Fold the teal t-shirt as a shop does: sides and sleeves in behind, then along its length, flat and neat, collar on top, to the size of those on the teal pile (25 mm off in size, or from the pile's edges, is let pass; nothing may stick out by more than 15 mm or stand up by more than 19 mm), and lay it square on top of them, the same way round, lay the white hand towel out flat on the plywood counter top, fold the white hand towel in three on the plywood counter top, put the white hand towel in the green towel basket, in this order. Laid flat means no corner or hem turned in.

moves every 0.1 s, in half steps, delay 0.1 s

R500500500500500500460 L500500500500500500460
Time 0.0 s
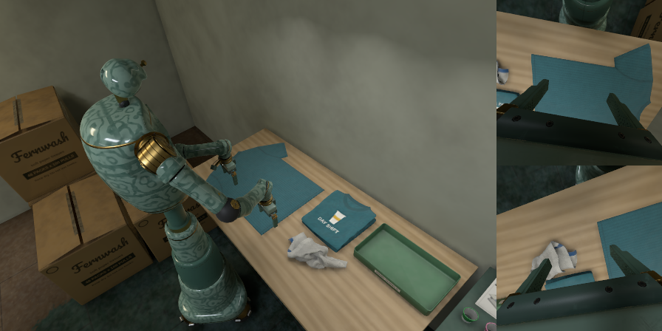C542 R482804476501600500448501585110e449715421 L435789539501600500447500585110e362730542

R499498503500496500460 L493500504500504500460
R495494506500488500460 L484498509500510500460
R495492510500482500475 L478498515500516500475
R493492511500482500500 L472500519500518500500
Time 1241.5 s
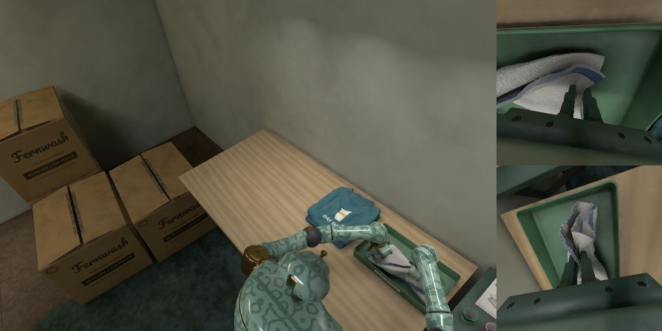C542 R637830404521597515422525443008e611791327 L616855443528596500465510593015e528801442

R495476525505500494500 L497496505502494499500
R497476524505500494500 L497496505503492501500e499490504
R498476528505500494500 L497496505503492501500
R499476530506500492500 L497494505502492499500
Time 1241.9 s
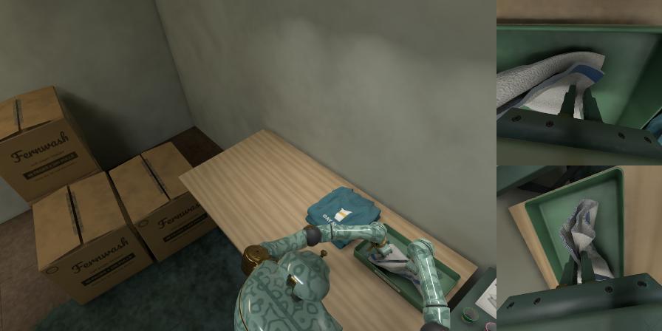C542 R637825410524595518423530444008e610788331 L616855444528596503460509591015e528800443

R501478529506498492500 L497494505502492499500
R504484526506498492500 L497496505503490501500
R508490525506500492500 L497496505504490501500
R512494524506500492500 L498498507504492499500
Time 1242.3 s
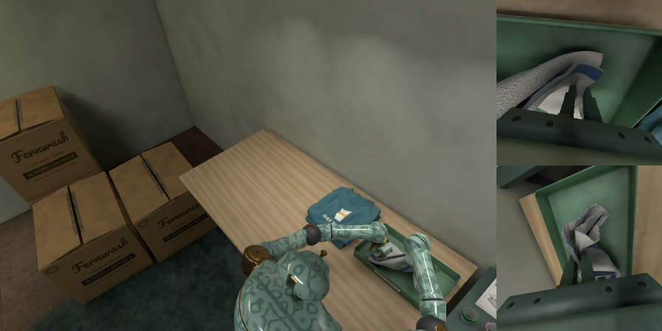C542 R638821416530593522425537445008e608787335 L615854445527596507453507588015e528800444

R513498523506500492500 L498498507502492499500
R515498521506500492500 L498500507500492500500
R517498520506500492500 L498498507502492499500
R519500519506500492500 L496498508502492499500
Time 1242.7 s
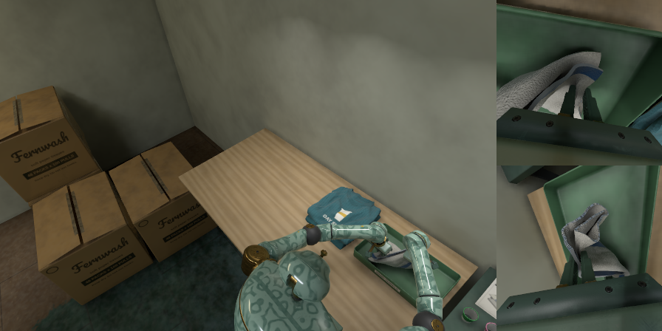C542 R642821421535590525427543446008e607787338 L615854447527596509448507585015e527800444

R519500519506500492500 L496498508502494499500
R520500517506500494500 L498500507502494499500
R519500515505500494500 L497500505502494499500
R516500512505500494500 L497498505502494499500
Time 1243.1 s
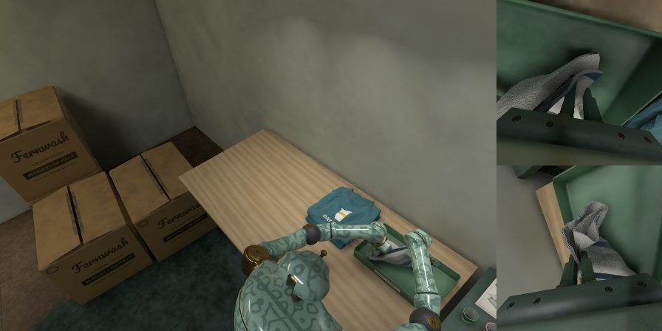C542 R646822425538588528429548448008e605787341 L615854448527595512444506583015e527800444

R513500509 L497500505
R508500504501500497500 L497500503501498502500
hold
L498498501500500500500
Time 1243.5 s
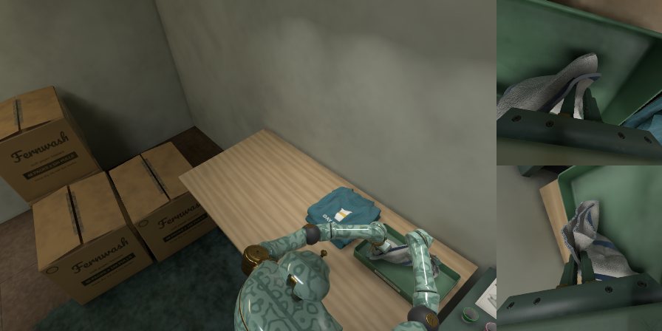C542 R648822426540587529430550448008e605787342 L614854449527596513442505581015e527800444

hold
hold
L499500498
hold
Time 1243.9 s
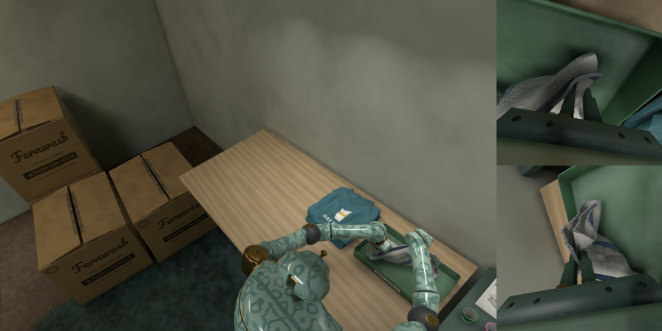C542 R648822426540587529430550448008e605787342 L614854449527596512442506581015e527800444

hold
R501500496
R502504493
R502508493500502500500
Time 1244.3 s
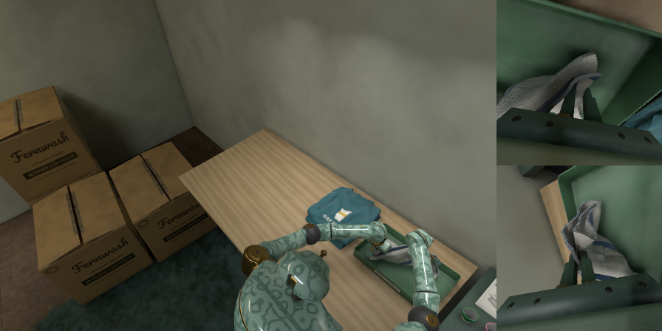C542 R648823425540587529430550448008e605788341 L614854449527596512442506581015e527800444

R500510492
R499512490
R498514488501500502500
R498516486499500503500
